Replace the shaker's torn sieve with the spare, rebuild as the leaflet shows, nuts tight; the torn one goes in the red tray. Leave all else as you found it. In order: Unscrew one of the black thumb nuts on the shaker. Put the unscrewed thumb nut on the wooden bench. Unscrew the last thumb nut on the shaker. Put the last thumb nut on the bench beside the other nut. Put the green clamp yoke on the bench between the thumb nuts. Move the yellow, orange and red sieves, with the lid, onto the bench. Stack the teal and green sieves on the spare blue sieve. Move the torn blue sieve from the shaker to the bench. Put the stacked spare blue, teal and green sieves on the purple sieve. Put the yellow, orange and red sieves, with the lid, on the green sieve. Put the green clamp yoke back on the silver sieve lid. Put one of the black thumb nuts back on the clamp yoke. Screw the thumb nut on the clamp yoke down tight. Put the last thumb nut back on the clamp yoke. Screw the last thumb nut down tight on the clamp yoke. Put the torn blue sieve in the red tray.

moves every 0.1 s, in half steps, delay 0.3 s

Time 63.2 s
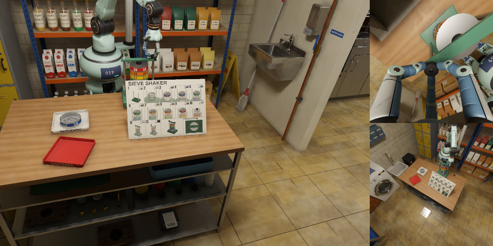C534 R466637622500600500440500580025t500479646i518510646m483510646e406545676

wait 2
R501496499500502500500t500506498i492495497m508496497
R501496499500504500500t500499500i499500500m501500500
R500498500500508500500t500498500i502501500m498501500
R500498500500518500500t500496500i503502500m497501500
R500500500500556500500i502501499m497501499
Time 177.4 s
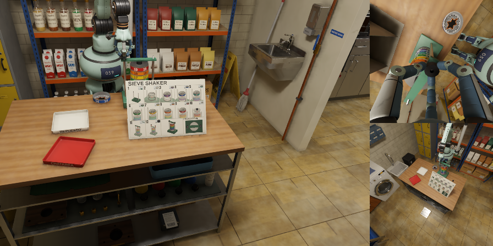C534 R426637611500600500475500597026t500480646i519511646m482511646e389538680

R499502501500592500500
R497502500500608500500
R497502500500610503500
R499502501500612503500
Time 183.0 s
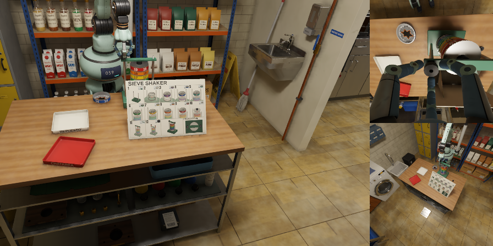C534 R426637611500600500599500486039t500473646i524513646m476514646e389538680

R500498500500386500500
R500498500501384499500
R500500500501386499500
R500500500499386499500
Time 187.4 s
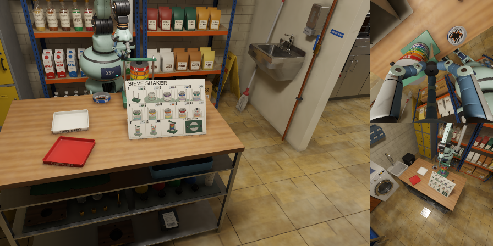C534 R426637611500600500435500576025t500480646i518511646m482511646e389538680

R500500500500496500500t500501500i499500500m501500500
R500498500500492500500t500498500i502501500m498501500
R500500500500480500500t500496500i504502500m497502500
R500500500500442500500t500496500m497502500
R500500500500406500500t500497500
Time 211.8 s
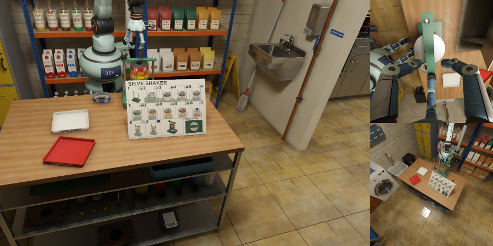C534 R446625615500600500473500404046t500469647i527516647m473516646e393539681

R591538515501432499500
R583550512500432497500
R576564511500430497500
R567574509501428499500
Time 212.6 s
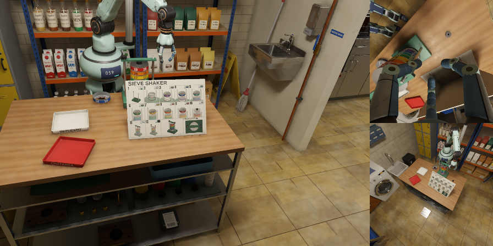C534 R484644621499600500568501427046t500469647i527516647m473516646e417553671

R543592506501436499500
R540592506500438497500
R537590504500442497500
R536590505499448499500
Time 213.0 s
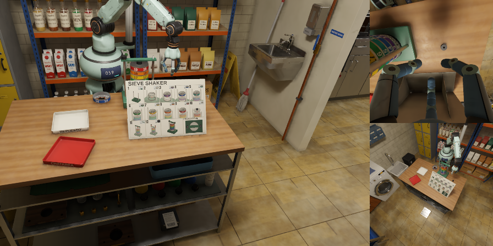C534 R495664622499600501596501471046t500469647i527516647m473516646e429563666

R533588505499454499500
R529576504499464499500
R524570503501472499500
R520558502501480499500
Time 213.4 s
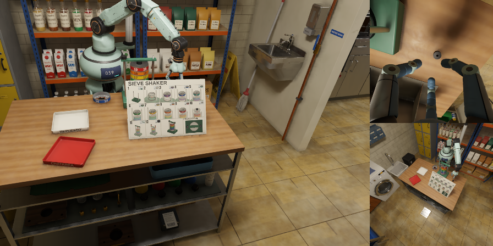C534 R503684624499600500599501513046t500469647i527516647m473516646e439577663

R510544501499488499500
R501532501
R499518501
hold
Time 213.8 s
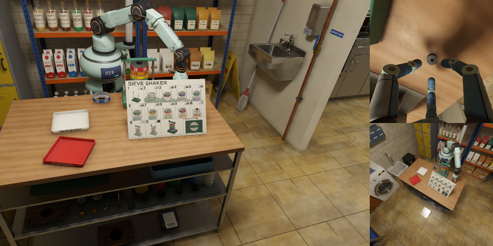C534 R508698624499600501595500533046t500469647i527516647m473516646e445589661

R500500500
hold
R500504500
R501520501
R503536500
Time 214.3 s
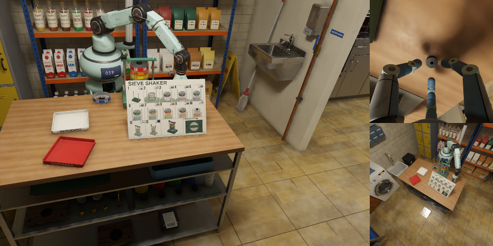C534 R508701624500600500594500533046t500469647i527516647m473516646e446591661

R503540500
R500532500
R500518500
hold
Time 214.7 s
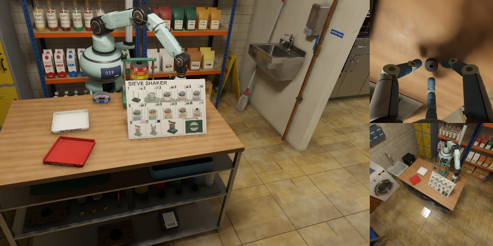C534 R509707624500600500594500533046t500469647i527516647m473516646e447594660

hold
Rt500502500i499500500
Rt500505500i496498500m504498500
Rt500505500
Rt500505500i496498500m504498500
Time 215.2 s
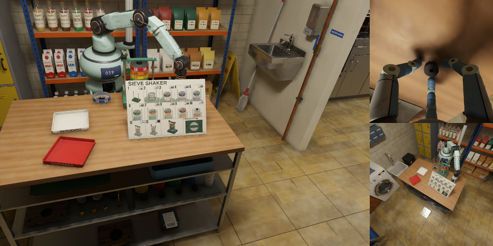C534 R509710624500600500594500533046t500469647i527516647m473516646e448597660

Rt500505500i496498500m504498500
Rt500505500i496498500m504498500
Rt500505500i496497500m504498500
Rt500505500i496497500m504497500
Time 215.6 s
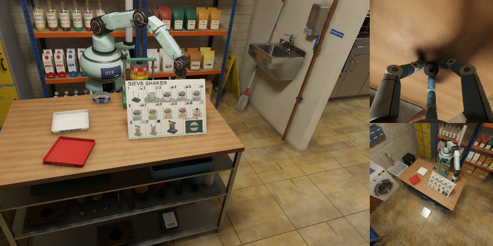C534 R509710624500600500594500533036t500475647i523514647m477513646e448597660

Rt500501500i500499500m504497500
Rt500504498i495497498m504497498
Rt500509496i489494495m510494495
Rt500511495i487493494m511494494
Rt500510496
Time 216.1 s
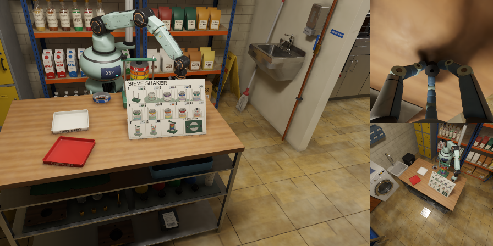C534 R509710624500600500594500533028t500479647i521512647m481511647e448597660

hold
Rt500509496
hold
hold
R500478500500496500500
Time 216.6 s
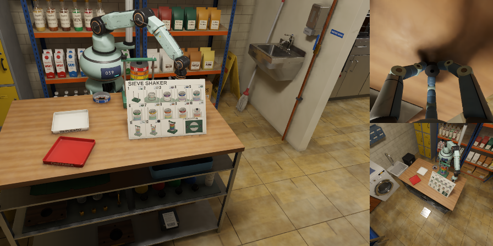C534 R509710624500600500594500533026t500481646i519512646m482511646e448597660

R499454501500492500500
R496432502500482500500
R496420502500472500500
R492408503500462500500
R487400502501454501500i488492494m511493495
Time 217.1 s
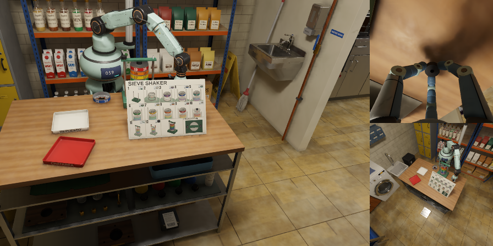C534 R508703624500600500593500538026t500481646i519512646m482511646e447593660

R482400502501448501500t500510495i487491493m512493494
R477400501501444501500t500511495i486490492m514492493
R473404500501442501500t500513494i484490491m515491492
R469404499500438500500i484490492
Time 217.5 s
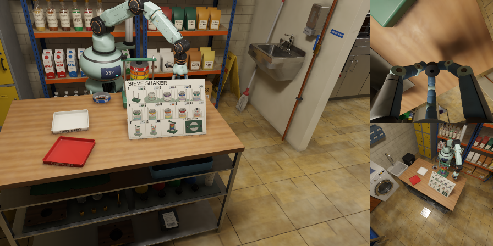C534 R506682625500600500576500564026t500481646i519511646m482511646e442580663

R463406496500436500500
R459406495501436501500i485490492m515492492
R456408495501436501500
R455410497501436501500
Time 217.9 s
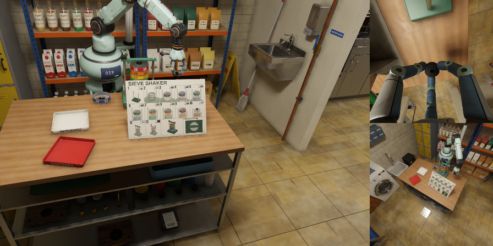C534 R500661625501600499540500592025t500481646i519511646m482511646e433567667

R449414494501440501500
R444418493500444500500
R443430495500452500500
R442442493501460501500
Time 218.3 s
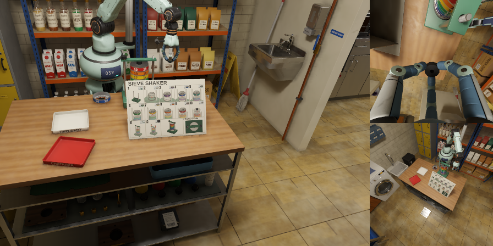C534 R489641624500600500492500600025t500481646i519511646m482511646e422556671

R442464493500468503500
R444486493500476503500
R452508494501480501500
R463524494500484500500
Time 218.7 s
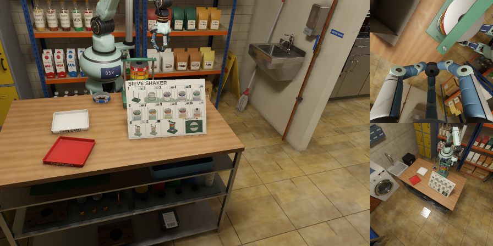C534 R476626623501600500458500591025t500481646i519511646m482511646e411547675

R479530497500490500500
R493530499
R499520499
hold
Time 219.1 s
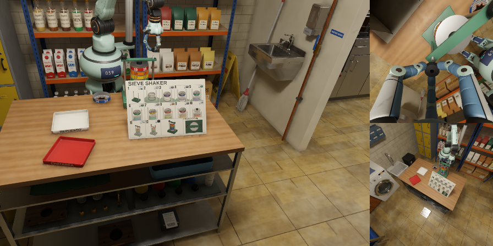C534 R467629622500600500446500584025t500481646i519511646m482511646e404544677

hold
hold
R501500501
R501504501
R500508500
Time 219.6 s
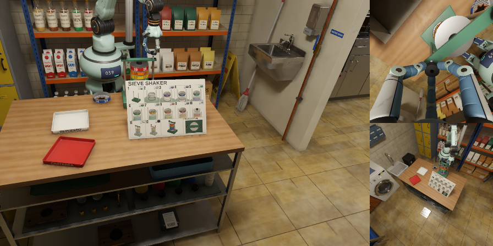C534 R466632621500600500445500584025t500481646i519511646m482511646e405544676

R500510500
R500510500
R500510500
R500512500
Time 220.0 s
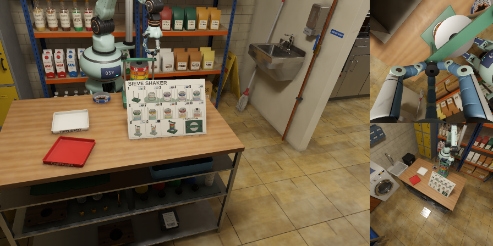C534 R466633621500600500445500584025t500481646i519511646m482511646e405544676

R500512500
R500510500
R500508500
R500506500
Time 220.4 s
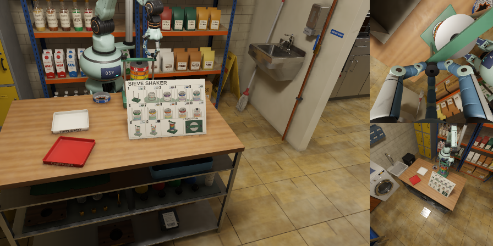C534 R466636621500600500445500584025t500481646i519511646m482511646e405545676

hold
R500500500
hold
hold
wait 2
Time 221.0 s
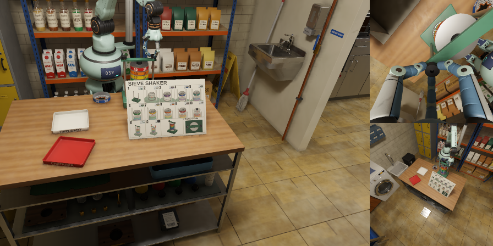C534 R466637621500600500445500584025t500481646i519511646m482511646e406545675

hold
R500500500500548500500
R497500500499598501500
R497500500499616501500
R497502500500618500500
R497502500500618500500i484492492m514491493
R499500501500618500500
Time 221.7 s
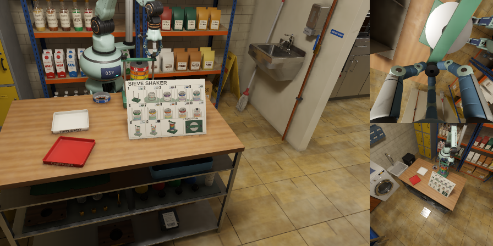C534 R466637621500600500489500599025t500481646i519510646m482511646e406545676

R499500501500618500500
R499502501500618500500
R499500501501616501500
R500500503501616501500
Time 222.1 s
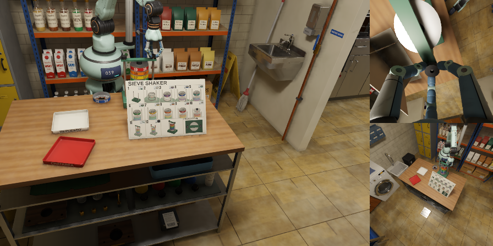C534 R466637621500600500572500570025t500481646i519511646m482511646e405545676

R500502503499616501500
R500500503499618501500
R500500503500618500500
R500502503500616500500
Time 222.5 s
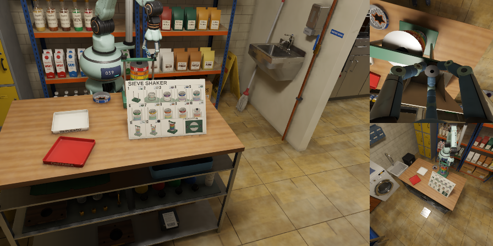C534 R466637622500600500599500489025t500481646i519511646m482511646e405545676

R501500501500616500500
R501500501500618500500t500512495i485490492m515490492
R501502501499618501500
R501500501499616501500
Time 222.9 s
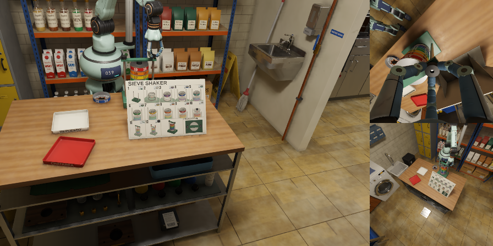C534 R466637622500600500554500416025t500481646i519512646m482511646e405544676

R501500501500618500500
R503502500500618500500
R503502500499616501500
R501500499499616501500
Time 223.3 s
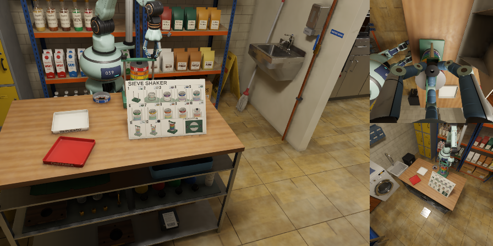C534 R466637622500600500467500405025t500481646i519511646m482511646e405545676

R501500499500616500500
R500502500499618499500
R500502500499618501500
R500500500499610501500
